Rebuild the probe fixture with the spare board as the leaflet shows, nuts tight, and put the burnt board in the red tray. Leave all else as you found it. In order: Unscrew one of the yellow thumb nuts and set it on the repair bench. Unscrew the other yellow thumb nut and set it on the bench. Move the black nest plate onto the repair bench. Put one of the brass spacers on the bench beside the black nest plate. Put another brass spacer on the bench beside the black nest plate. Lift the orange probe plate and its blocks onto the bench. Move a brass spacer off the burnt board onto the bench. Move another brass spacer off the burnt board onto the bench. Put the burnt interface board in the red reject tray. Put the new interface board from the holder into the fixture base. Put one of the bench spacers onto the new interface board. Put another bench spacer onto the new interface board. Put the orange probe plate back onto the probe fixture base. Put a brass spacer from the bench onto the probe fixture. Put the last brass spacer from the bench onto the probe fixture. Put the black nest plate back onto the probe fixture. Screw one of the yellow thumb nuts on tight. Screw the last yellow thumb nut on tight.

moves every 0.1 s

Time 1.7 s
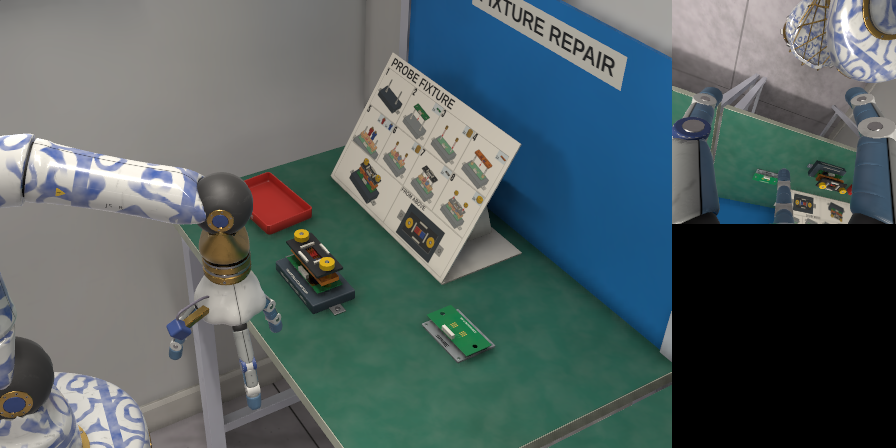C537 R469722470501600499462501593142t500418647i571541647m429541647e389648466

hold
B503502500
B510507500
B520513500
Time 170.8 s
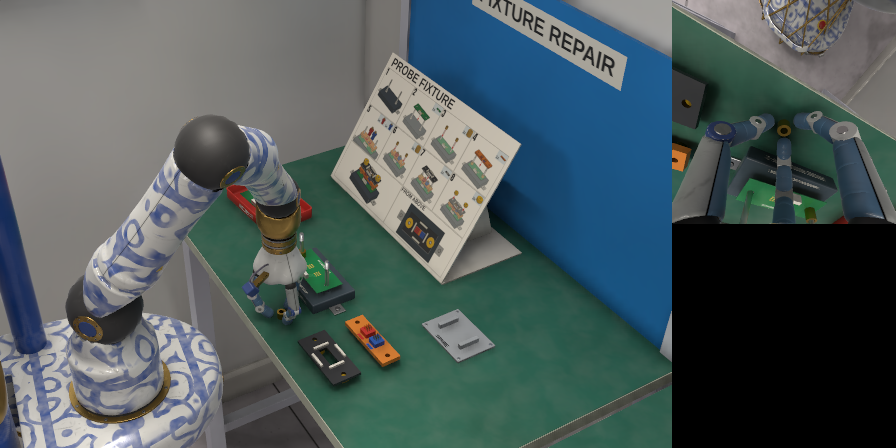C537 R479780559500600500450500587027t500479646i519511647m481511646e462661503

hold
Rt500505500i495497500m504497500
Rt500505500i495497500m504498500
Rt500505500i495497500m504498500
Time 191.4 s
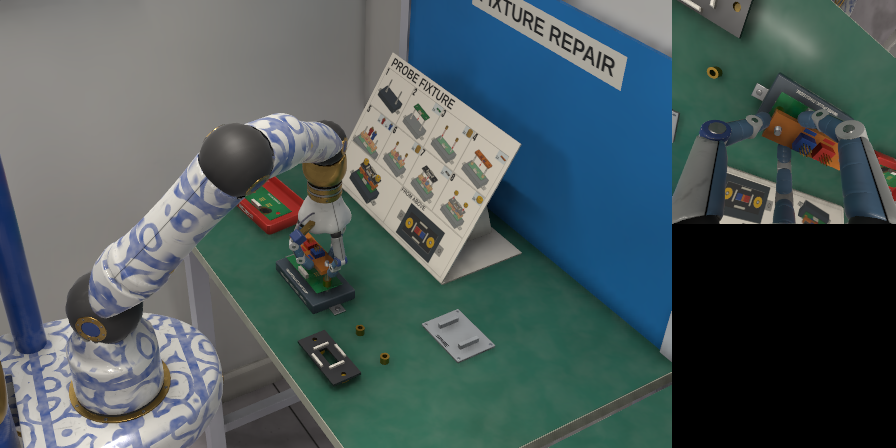C537 R498764574501600500449501586037t500475646i523513646m476514646e469666506

R500502499
R500503500
hold
hold
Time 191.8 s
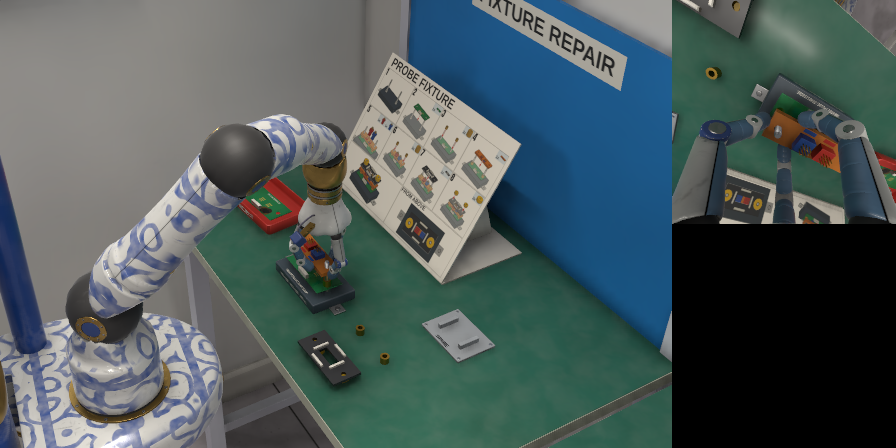C537 R498765573501600500449500586037t500474646i523513646m476514646e470667506

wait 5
R500499500499500499500
R500497500498500499500
hold
R500499501498500500500i486495494m513494495
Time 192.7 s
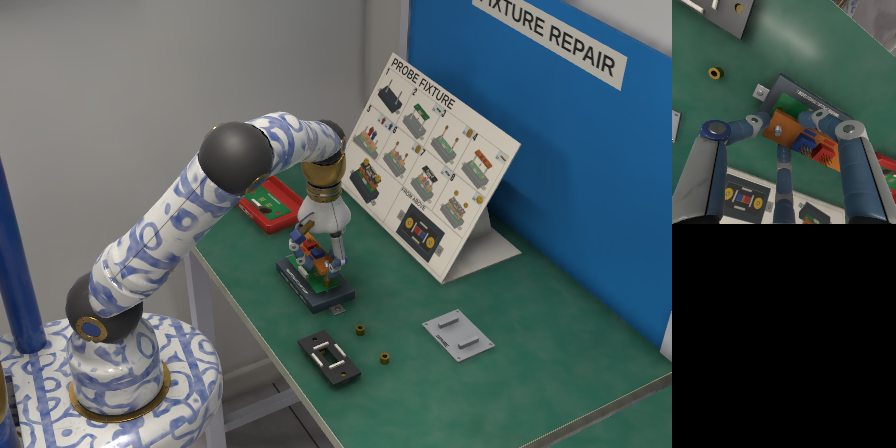C537 R498764573501600498449502586037t500474646i523513646m476514646e469666507

R500501501
R500503500
hold
hold
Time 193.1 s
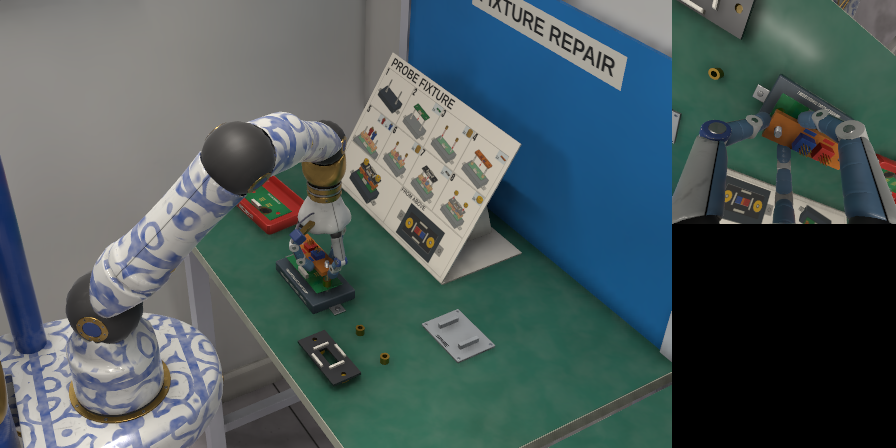C537 R498765574501600497449503586037t500475646i523514646m476514646e470667508

R499500500
hold
R500500500
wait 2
R500505500
R500510500
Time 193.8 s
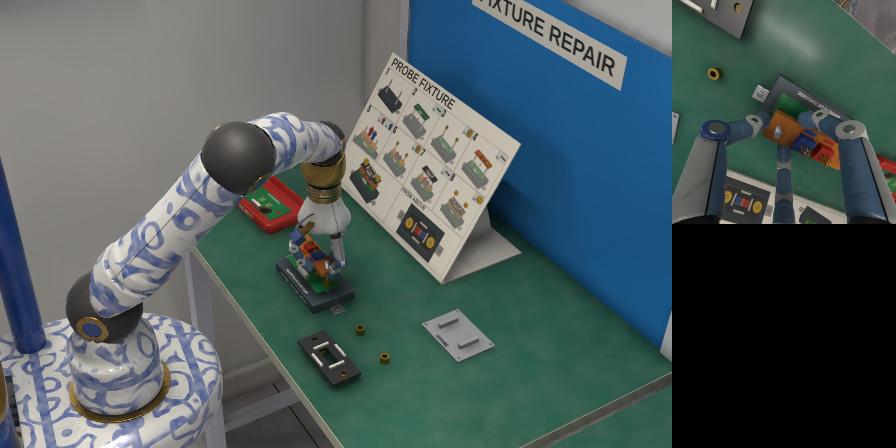C537 R498766574501600497449503586037t500475646i523514646m476514646e470667508

R500511500
R500509500
R500505500
R500502500
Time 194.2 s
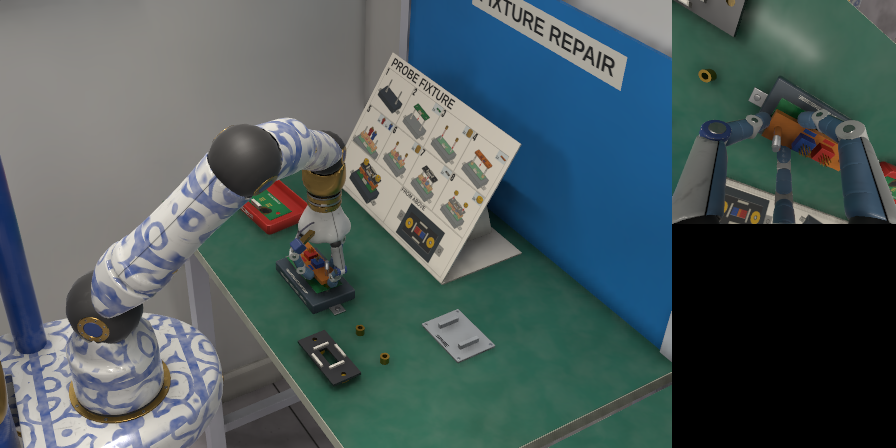C537 R498770574501600497449503586037t500475646i523513646m476514646e472669509

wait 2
Rt500506498i490496496m510496496
Rt500502499i497499499m504499499
R500499500t500499500i501500500m499500500
Rt500498500i501501500m499501500
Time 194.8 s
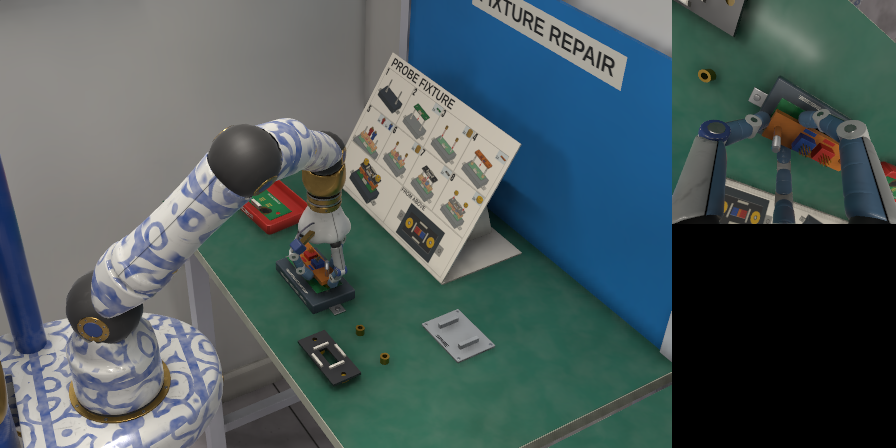C537 R498770574501600497449503586040t500473646i524514646m475514646e472669509

Rt500498500i501501500m499501500
Rt500498500i501501500m498501500
Rt500494500i505503500m495503500
Rt500493500i506503500m494503500
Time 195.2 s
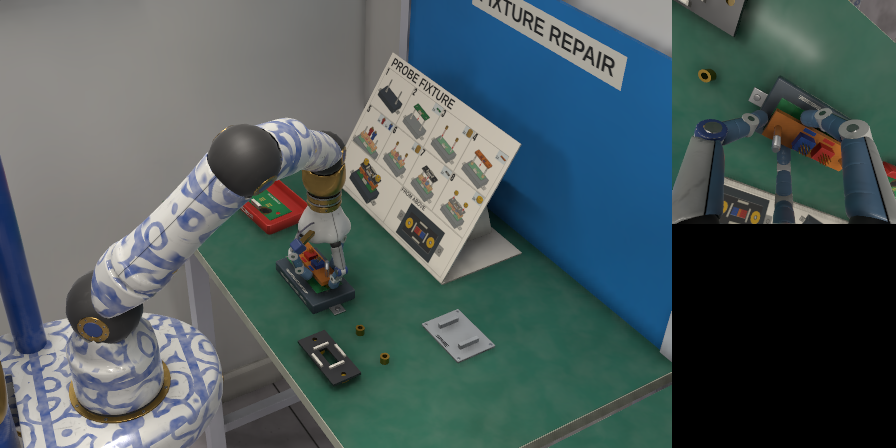C537 R498770574501600497449503586047t500469646i527516646m472516646e472668509

Rt500494500i505503500m496502500
hold
hold
hold
R500498500
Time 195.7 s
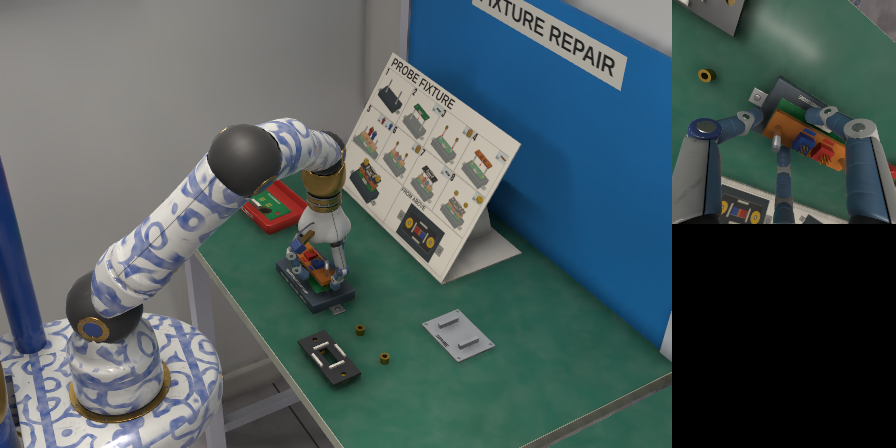C537 R498770574501600497449503586055t500465646i531518646m469517647e472668509

R500493500
R500486500
R500476500e491493493
R500469499500500500500e489492493
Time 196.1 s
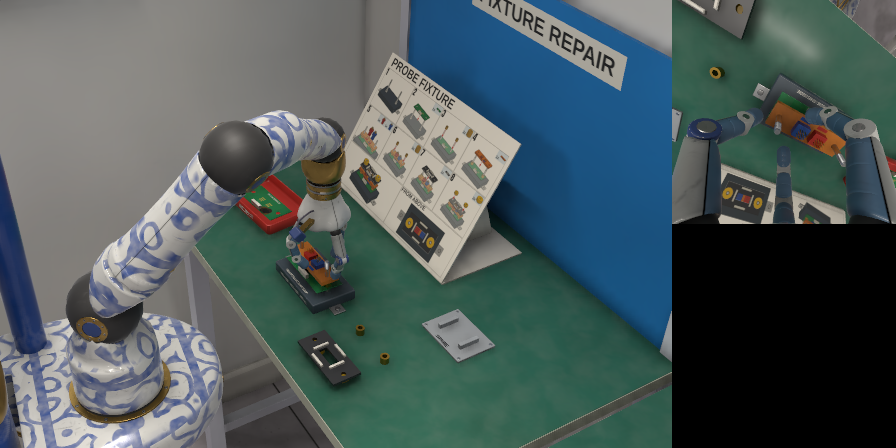C537 R498762574502600497449503586055t500465646i531518646m469517646e469666507

R500473499
R500482500
R500491500
R500497500
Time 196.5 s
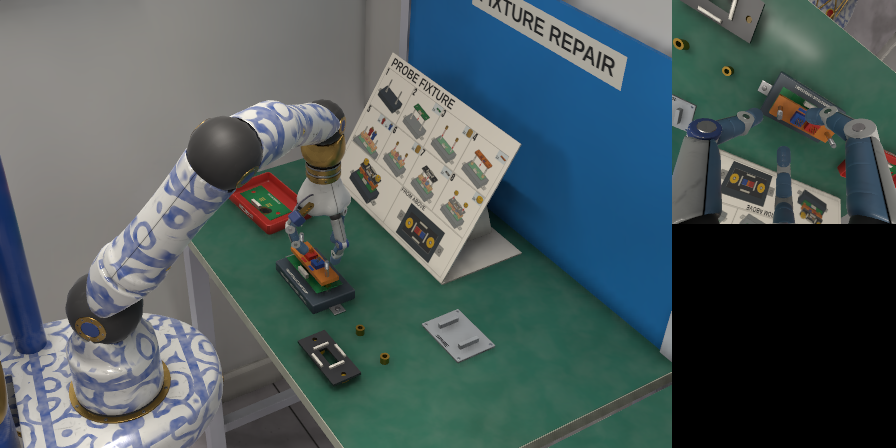C537 R498755573502600497449503586055t500465646i531518646m469517646e466664506

hold
hold
R503500496t500502500i498499500m502499500
R506500489t500508500i493496500m507496500
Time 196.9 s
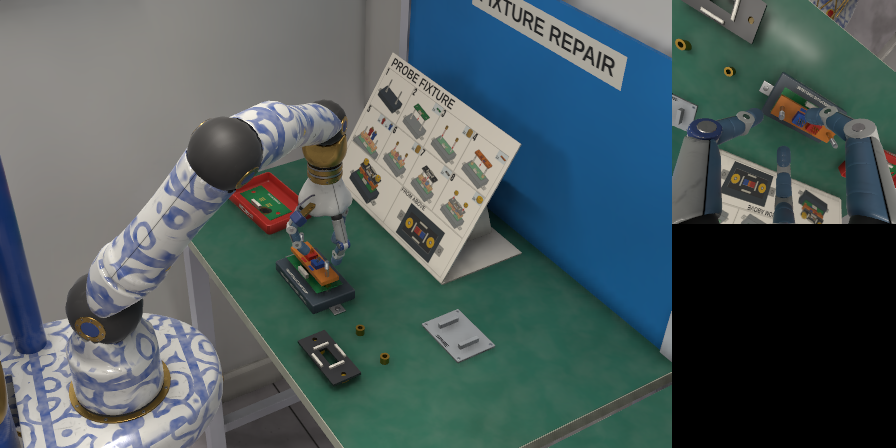C537 R499755572501600497449503586054t500465646i530518646m470517646e466664506

R512501479501500500500t500512500i490494500m510495500
R518503470t500511500i490494500m510495500
R523509462t500503499i497498499m504498499
R526515457501500501500t500509497i488493496m513493495e504507474
